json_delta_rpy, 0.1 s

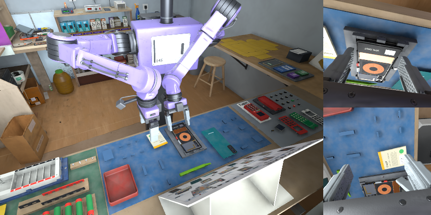R 488 -205 139, 0 0 -100, -99 -13 0, 94. L 409 -48 38, 42 5 -91, -13 99 0, 82. Base. Camera 955 -294 618, -75 22 -62, 28 96 0

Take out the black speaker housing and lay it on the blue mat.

{}
